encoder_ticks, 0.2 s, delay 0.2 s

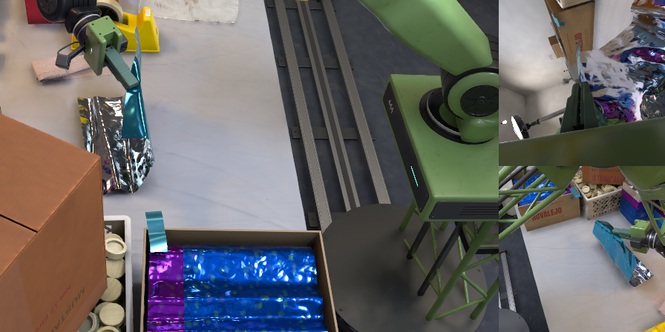R joints 12 51 99 40 97 112, 740 12 931, -56 78 -27, 12 -25 -96, 1. Torso joints 599. Base. Camera 731 987 1821, -16 -65 -74, -99 10 13
2187,2631,3177,2508,3147,3320,1,599,0,0,2048

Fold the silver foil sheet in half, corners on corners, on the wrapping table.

2186,2636,3167,2509,3157,3333,0,599,0,0,2048
